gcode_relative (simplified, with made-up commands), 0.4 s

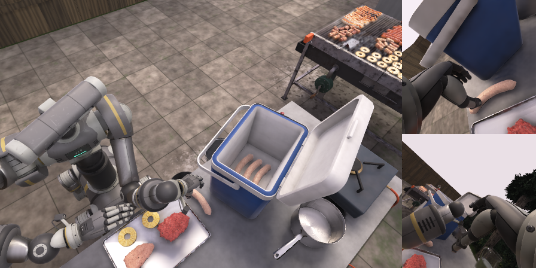R 563 33 309, 11 73 -67, 11 66 74, 81, tips 13 -11 103, 18 89 104, 3 89 106, -10 90 102, -24 88 86. L 569 301 133, -1 10 -99, 16 -98 -10, 49, tips 13 -9 105, 18 -69 105, 3 -71 105, -10 -70 102, -23 -71 91. Camera 873 84 1047, -46 36 -81, 58 81 3

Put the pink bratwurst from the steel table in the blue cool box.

T1 G91 G1 X0.0 Y-0.1 Z0.0
T2 G91 G1 X-1.3 Y16.5 Z-50.2 A-0.9 B-3.7 C-0.4 S45.6
T2 M100 (thumb) 0.1 1.4 0.1
T2 M100 (index) 0.0 -1.2 0.0
T2 M100 (middle) 0.0 1.1 0.0
